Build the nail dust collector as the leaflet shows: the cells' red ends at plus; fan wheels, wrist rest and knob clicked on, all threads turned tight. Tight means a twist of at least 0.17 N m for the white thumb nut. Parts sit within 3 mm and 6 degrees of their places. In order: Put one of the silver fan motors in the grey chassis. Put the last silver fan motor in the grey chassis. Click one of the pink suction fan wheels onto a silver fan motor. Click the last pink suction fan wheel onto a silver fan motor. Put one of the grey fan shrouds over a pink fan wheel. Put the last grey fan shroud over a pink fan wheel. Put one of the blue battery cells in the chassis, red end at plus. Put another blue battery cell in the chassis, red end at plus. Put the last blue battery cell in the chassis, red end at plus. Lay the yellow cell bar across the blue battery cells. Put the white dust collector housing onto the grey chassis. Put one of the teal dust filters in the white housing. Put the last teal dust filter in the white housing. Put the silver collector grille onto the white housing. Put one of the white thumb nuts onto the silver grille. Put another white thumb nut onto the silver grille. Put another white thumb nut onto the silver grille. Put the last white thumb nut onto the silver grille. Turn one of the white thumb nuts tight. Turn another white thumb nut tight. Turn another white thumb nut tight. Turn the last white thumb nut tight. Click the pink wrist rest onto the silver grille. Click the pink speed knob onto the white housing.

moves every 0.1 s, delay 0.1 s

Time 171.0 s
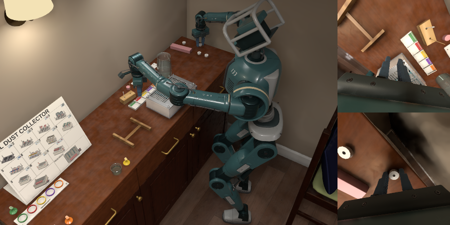C545 R540845758502600499589498545025e601772718 L451809597500600500498500600020e502764542

hold
hold
R500493500
R499486500
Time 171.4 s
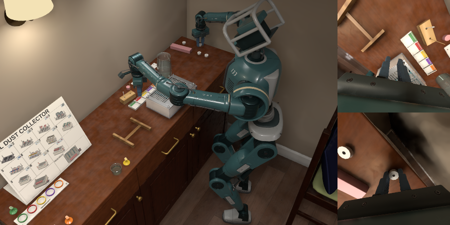C545 R540844758502600499589498545024e601772718 L451809597500600500498500600020e502764542

R498480497
R497476492
R491476479
R485479466500501500500
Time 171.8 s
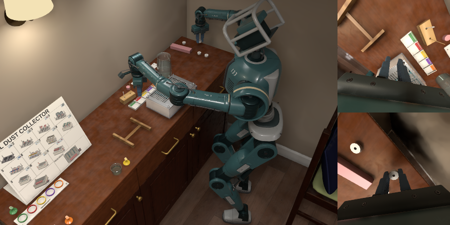C545 R539835755502600499589498545024e603771717 L451809597500600500498500600020e502764542

R481483458
R480486455
R479490453
R479491452499501500500
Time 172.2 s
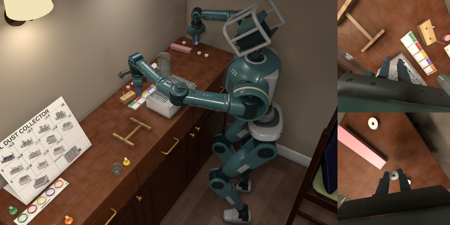C545 R530827734502600501590498544024e603770717 L451809597500600500498500600020e502764542

R479492451
R479493451
R479494452499501500500
R478494452
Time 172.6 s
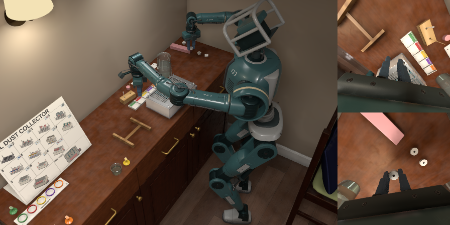C545 R522825716502600500590498543024e598770718 L451809597500600500498500600020e502764542

R479494452e473497498 Le500500501
R479495452500501500500
R478494452500501500500
R479495452
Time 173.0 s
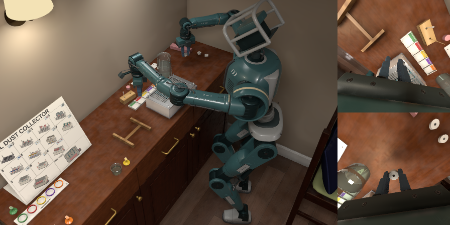C545 R513822695502600501591498542024e587769717 L451809597500600500498500600020e502764542

R479495452
R479496452500501500500
R479496451e462495486
R479497452499501500500e462494483
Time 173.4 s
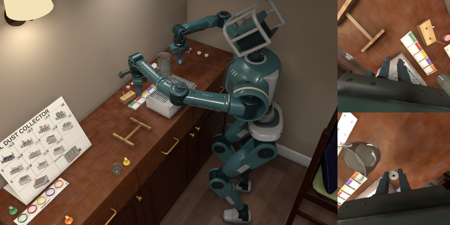C545 R504820674502600501591498541024e570769713 L451809597500600500498500600020e502764542

R481498456 L500500500
R483499462
R488502474
R494505486
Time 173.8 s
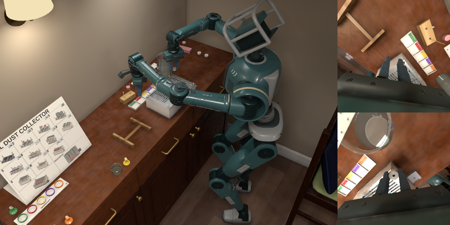C545 R496819656502600501591498540024e555767705 L450809597500600500498500600020e502764542

R498504495
R499501499
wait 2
R500501500
R500503499
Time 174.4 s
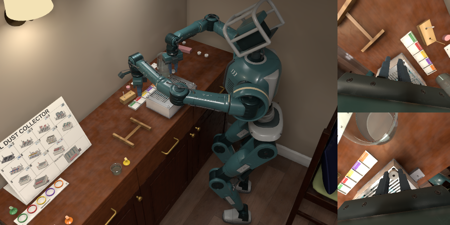C545 R495821654502600501591498540024e552768703 L451809597500600500498500600020e502764542

R500505499500501500500
R500506500
R500507500
R500507500
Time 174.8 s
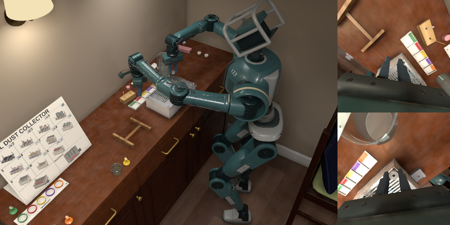C545 R495823654502600501592498540024e552768703 L451809597500600500498500600020e502764542

R500506500
R500504500
R500502500
hold
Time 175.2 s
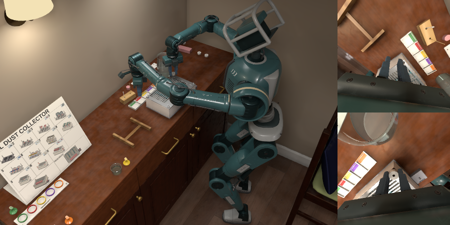C545 R495825654502600501592498540024e552770703 L451809597500600500498500600020e502764542

hold
R500502500500500500510
R500502500500500500508
hold
hold
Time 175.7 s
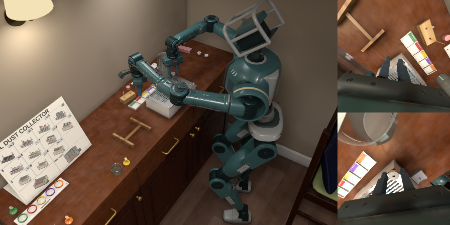C545 R495825654502600501592498540031e552770703 L451809597500600500498500600020e502764542

hold
hold
R500493500 L500500494500499500500
R500487500 L500500486500498500500
R501482503 L500500473500497500500
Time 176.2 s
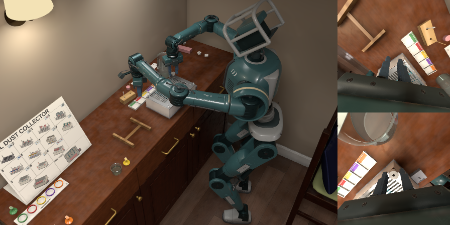C545 R495824654502600501592498540032e552769703 L450809595500600500497500600020e501764541

R504481508500500500505 L500500462500495500500
R511487520500499500500 L500500454500494500500e499501454
R518496532 L500500450500493500500e502500453
R523504541 L500499448500493500500e506502452
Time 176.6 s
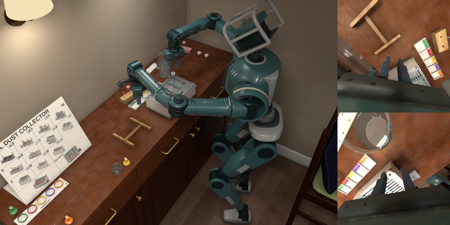C545 R499817660502600501591498540037e555767706 L450809578499600500489500599020e500765525

R524508545501499500500 L501500447500493499500e507503457
R524511546 L501501447500493499500e510502459
R525513546500499500500 L500501448500493499500
R525514546 L500499448500493500500
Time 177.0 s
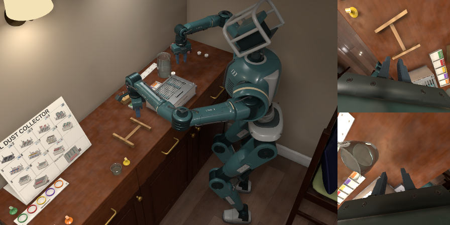C545 R509821679501600501591498541037e573769714 L450809554500600500478500598020e503766505

R524515545500499500500 L500499447500493500500
R524515545 L500500447500493500500
R524515545501499499500 L500501447500493499500
R525515545 L500500448500493499500e517498474
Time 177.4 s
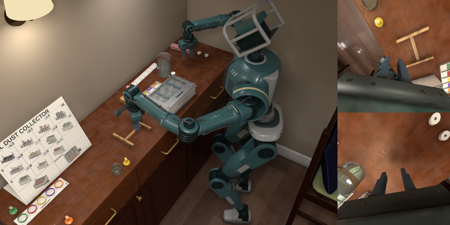C545 R519827699501600500590499543037e591771717 L450809531499600501468499595020e510768489

R525515546500499500500 L500500448499493500500
R524514545 L500500452499493500500
R523515544501499500500 L500501458500494500500
R522514541 L500500470500496500500
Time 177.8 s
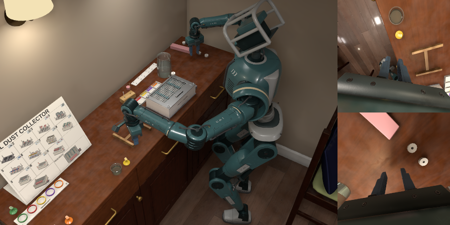C545 R530834718502600500590499544037e603771717 L450809510500600500458500591020e517767479

R520512537 L500500481
R514509527 L500500491499499500500
R508506515
R504503506500499500500
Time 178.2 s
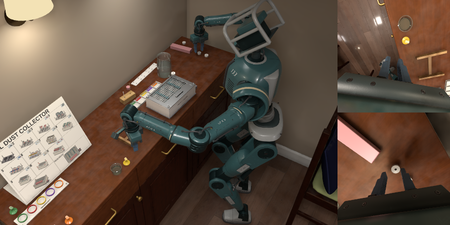C545 R537839732502600500590498545037e609770717 L450809502500600500456500590020e519768476

R501501502
hold
hold
hold
hold
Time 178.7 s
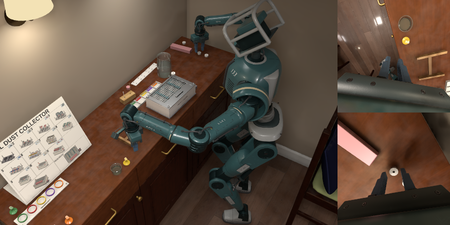C545 R538839733502600500589498545037e610770717 L450809502500600500456500590020e519768476

R500503499
R500506499
R500508500
R500510500
R500509500
